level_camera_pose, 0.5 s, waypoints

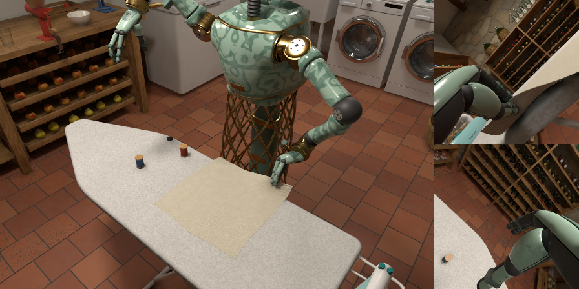R -240 361 897, 0 100 0, -65 0 -76, 81, tips 13 -10 103, 18 89 104, 3 90 105. L 171 706 742, -45 72 -53, 47 70 55, 0, tips 12 -33 105, 16 -43 105, 4 -42 106. Camera 1618, 0 61 80, 100 0 0
R440590474500600500435500424081t500500500i500500500m500500500 L543676435455572447547570555000t500500500i500500500m500500500

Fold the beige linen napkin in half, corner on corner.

L531659431455571447546570554000t502483494i501510496m500505497
